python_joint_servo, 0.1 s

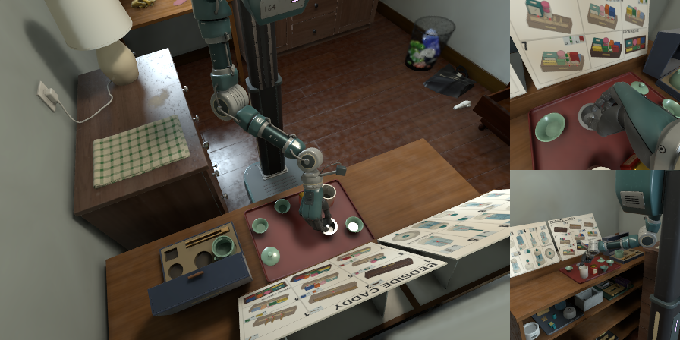R joints 15 8 -39 70 -28 -52 113, 574 -38 45, 37 33 -87, 66 -75 0, 4, tips 15 33 124, 16 61 125, 6 44 74, -10 40 66, -21 39 60. Torso joints 901. Base. Camera 884 -289 902, -58 10 -81, 33 94 -11
arm.servo_j([0.261, 0.135, -0.688, 1.216, -0.488, -0.907, 1.972])
arm.gripper.move(0.004)
arm.move_thumb(0.015, 0.033, 0.124)
arm.move_index(0.016, 0.061, 0.125)
arm.move_middle(0.006, 0.044, 0.074)
arm.move_ring(-0.010, 0.040, 0.066)
arm.move_little(-0.021, 0.039, 0.060)
torso.move(0.901)
base.move(0.000, 0.000, 0.000)

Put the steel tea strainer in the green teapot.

arm.servo_j([0.261, 0.134, -0.688, 1.211, -0.490, -0.905, 1.974])
arm.gripper.move(0.006)
arm.move_thumb(0.015, 0.032, 0.125)
arm.move_index(0.016, 0.062, 0.125)
arm.move_middle(0.006, 0.043, 0.074)
